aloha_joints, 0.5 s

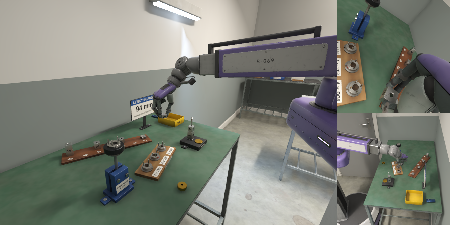R joints 29 84 51 37 -74 -79, 587 -166 154, 1 0 -100, 73 68 1, 19, tips 16 29 122, 23 63 123, 6 62 123, -8 29 64, -17 31 56. Torso joints 709. Base. Camera 392 490 400, 23 -91 -33, -97 -25 1
[0.499, 1.466, 0.051, 0.641, -1.287, -1.376, 0.20, 0.016, 0.029, 0.122, 0.023, 0.063, 0.123, 0.006, 0.062, 0.123, -0.008, 0.029, 0.064, -0.017, 0.031, 0.056, 0.709, 0.000, 0.000, 0.000]

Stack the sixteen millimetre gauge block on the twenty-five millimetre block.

[0.663, 1.491, 0.035, 0.634, -1.638, -1.784, 0.05, 0.018, 0.048, 0.115, 0.022, 0.054, 0.121, 0.006, 0.053, 0.119, -0.009, 0.029, 0.062, -0.016, 0.031, 0.057, 0.709, 0.000, 0.000, 0.000]
